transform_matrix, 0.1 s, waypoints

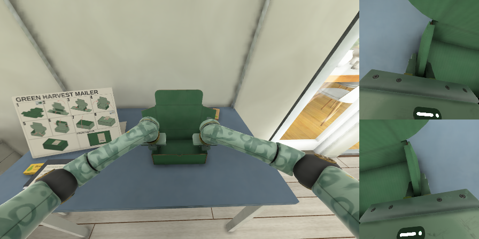R 590 -116 25, 44 0 -90, 2 -100 0, 9. L 583 120 26, 38 1 -93, 2 -100 -1, 15. Base. Head 0 39. Camera 183 0 524, 78 0 -63, 0 -100 0
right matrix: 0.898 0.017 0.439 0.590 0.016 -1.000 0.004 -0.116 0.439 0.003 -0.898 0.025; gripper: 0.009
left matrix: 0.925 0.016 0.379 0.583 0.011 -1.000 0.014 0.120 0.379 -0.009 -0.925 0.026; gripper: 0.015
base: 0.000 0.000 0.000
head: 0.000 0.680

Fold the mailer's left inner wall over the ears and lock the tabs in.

right matrix: 0.900 0.013 0.436 0.591 0.011 -1.000 0.007 -0.115 0.437 -0.002 -0.900 0.010; gripper: 0.000
left matrix: 0.931 0.015 0.364 0.583 -0.007 -0.998 0.058 0.122 0.364 -0.057 -0.930 0.022; gripper: 0.010
head: -0.003 0.682
